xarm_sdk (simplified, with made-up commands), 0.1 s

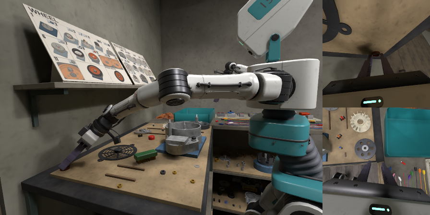R 429 -321 1065, 37 4 -93, 14 -99 1, 40. L 649 640 887, 46 55 -69, -77 64 0, 32. Base. Camera 3 820 1153, 65 -75 -11, -76 -65 -3
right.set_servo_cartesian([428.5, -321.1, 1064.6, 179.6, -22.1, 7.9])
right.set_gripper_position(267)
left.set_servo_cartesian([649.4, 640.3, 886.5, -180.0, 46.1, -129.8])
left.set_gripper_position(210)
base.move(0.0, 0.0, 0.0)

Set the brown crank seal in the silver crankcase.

right.set_servo_cartesian([428.4, -321.2, 1064.8, 179.6, -22.1, 7.9])
left.set_servo_cartesian([637.5, 635.2, 902.9, -179.8, 46.1, -129.7])
left.set_gripper_position(145)
